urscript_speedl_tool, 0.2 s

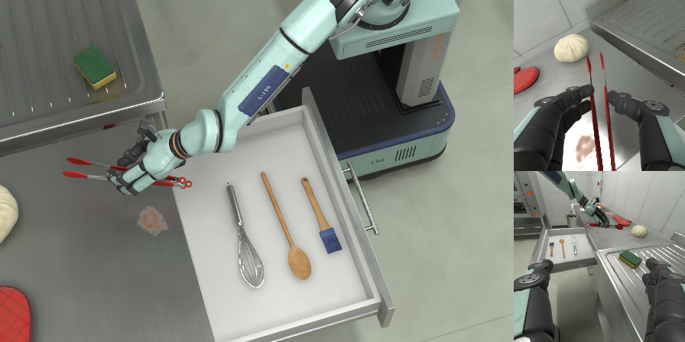R -255 1523 1397, -7 38 -92, -100 -1 7, 152, tips 0 -92 177, 15 90 178, -15 90 178. L -330 1625 868, -77 64 4, 20 19 96, 22, tips 0 24 177, 15 -18 177, -15 -23 179. Camera 1868, -2 88 47, 100 2 0

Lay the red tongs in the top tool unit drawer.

speedl(in_tool([0.000, 0.000, 0.000, 0.00, 0.00, 0.00]), a=5) # right
rq_move(0) # right
set_thumb([0.000, 0.000, 0.000]) # right
set_index([0.000, 0.000, 0.000]) # right
set_middle([0.000, 0.000, 0.000]) # right
speedl(in_tool([-0.029, 0.039, -0.103, 0.49, -0.11, -0.47]), a=5) # left
rq_move(245) # left
set_thumb([0.000, -0.005, 0.000]) # left
set_index([0.000, 0.000, 0.000]) # left
set_middle([0.000, 0.007, 0.000]) # left
